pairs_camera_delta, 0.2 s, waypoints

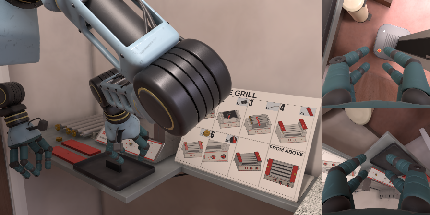R -81 121 764, 14 75 65, -99 13 7, 36, tips 19 -26 131, 19 26 131, -19 26 131, -19 -26 131. L -347 172 802, 31 94 12, -34 23 -91, 26, tips 19 21 131, 19 -21 131, -19 -21 131, -19 21 131. Base. Camera 445, -1 -97 -24

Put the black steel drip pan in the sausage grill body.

R: position x=+0 y=+0 z=+0 rotation rx=+0.0 ry=+0.0 rz=+0.1 grip=+1 thumb thumb_x=+0 thumb_y=+0 thumb_z=+0 index index_x=+0 index_y=+0 index_z=+0 middle middle_x=+0 middle_y=+0 middle_z=+0 ring ring_x=+0 ring_y=+0 ring_z=+0 | L: position x=+0 y=+0 z=+0 rotation rx=+0.0 ry=+0.0 rz=+0.1 grip=+1 thumb thumb_x=+0 thumb_y=-1 thumb_z=+0 index index_x=+0 index_y=+0 index_z=+0 middle middle_x=+0 middle_y=+0 middle_z=+0 ring ring_x=+0 ring_y=+0 ring_z=+0 | base forward=+51 left=+12 turn_left=-4.8
